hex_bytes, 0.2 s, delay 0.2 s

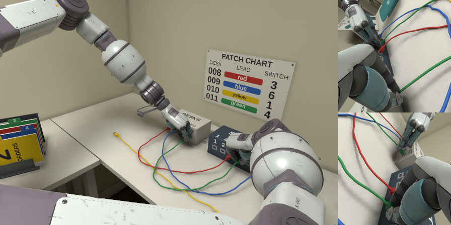R 277 551 721, 23 90 36, -69 -11 71, 0, tips 22 43 153, 25 71 155, 9 55 79. L 74 555 881, 34 91 24, -72 9 69, 0, tips 22 -47 153, 24 -69 155, 9 -54 88. Base. Camera 611, 0 44 90, 100 -1 0

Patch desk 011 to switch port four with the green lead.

800800800800800800FFF80E7D980D7FF82281780080080076A7FE8388097E1803FFC80C7DA7F680F82A7F28028027DD800800800
